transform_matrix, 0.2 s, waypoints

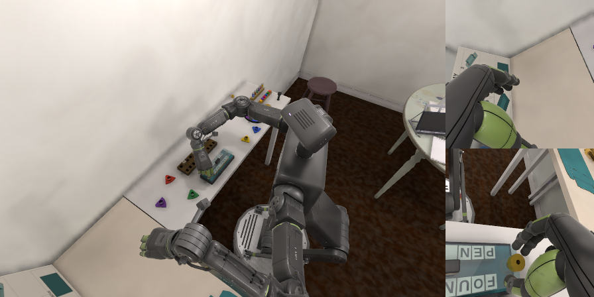R 434 17 68, 0 -1 -100, -69 72 -1, 35, tips 15 22 124, 23 72 125, 6 72 125, -10 40 65, -21 39 59. L 350 491 380, 0 0 -100, -100 0 0, 96, tips 15 12 123, 21 -106 124, 4 -106 125, -13 -107 122, -28 -104 102. Base. Camera 131 643 1087, 21 -60 -77, -94 -33 0
right matrix: -0.722 -0.692 0.003 0.434 -0.692 0.722 -0.013 0.017 0.007 -0.011 -1.000 0.068; gripper: 0.035; thumb: 0.015 0.022 0.124; index: 0.023 0.072 0.125; middle: 0.006 0.072 0.125; ring: -0.010 0.040 0.065; little: -0.021 0.039 0.059
left matrix: 0.000 -1.000 -0.001 0.350 -1.000 0.000 -0.001 0.491 0.001 0.001 -1.000 0.380; gripper: 0.096; thumb: 0.015 0.012 0.123; index: 0.021 -0.106 0.124; middle: 0.004 -0.106 0.125; ring: -0.013 -0.107 0.122; little: -0.028 -0.104 0.102
base: 0.000 0.000 0.000

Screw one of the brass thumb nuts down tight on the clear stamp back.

right matrix: -0.291 -0.957 0.013 0.433 -0.957 0.291 -0.011 0.018 0.006 -0.016 -1.000 0.068; gripper: 0.034; thumb: 0.015 0.021 0.124; ring: -0.010 0.040 0.066
left matrix: 0.000 -1.000 0.000 0.349 -1.000 0.000 -0.001 0.491 0.001 0.000 -1.000 0.380
